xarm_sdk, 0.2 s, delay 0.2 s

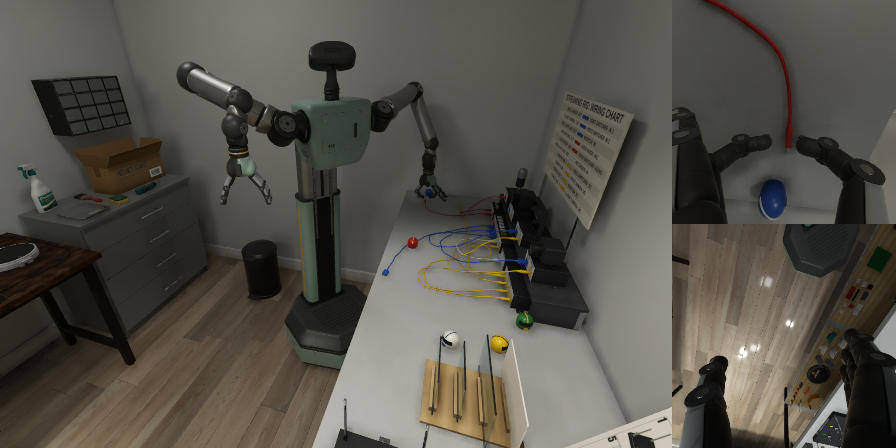R 268 -468 347, 0 0 -100, 42 91 0, 126, tips 0 -75 145, 23 74 147, 0 74 147, -23 74 147. L 89 589 32, 2 5 -100, -75 -66 -5, 24, tips 0 22 129, 23 -99 133, 0 -20 131, -23 -102 129. Base. Camera 1271 -719 764, -76 45 -46, 52 85 -2
right.set_servo_cartesian([268.4, -468.1, 346.8, -180.0, -0.2, 155.0])
right.set_gripper_position(850)
right.move_thumb(0.0, -75.3, 145.1)
right.move_index(23.0, 73.7, 146.7)
right.move_middle(0.0, 73.7, 146.7)
right.move_ring(-23.0, 73.7, 146.7)
left.set_servo_cartesian([88.8, 589.1, 32.3, -177.4, 1.2, -48.9])
left.set_gripper_position(161)
left.move_thumb(0.0, 21.6, 129.2)
left.move_index(23.0, -98.5, 132.8)
left.move_middle(0.0, -20.1, 130.7)
left.move_ring(-23.0, -102.2, 129.2)
base.move(0.0, 0.0, 0.0)

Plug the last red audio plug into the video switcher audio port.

right.set_servo_cartesian([268.4, -467.9, 346.9, -180.0, -0.3, 155.0])
right.move_index(23.0, 73.6, 146.8)
right.move_middle(0.0, 73.6, 146.8)
right.move_ring(-23.0, 73.6, 146.8)
left.set_servo_cartesian([83.2, 590.6, 16.8, -177.5, 1.2, -47.8])
left.move_thumb(0.0, 21.8, 129.4)
left.move_index(23.0, -102.3, 129.1)
left.move_middle(0.0, -19.9, 130.5)
left.move_ring(-23.0, -101.8, 129.4)
base.move(0.1, -0.1, 0.0)
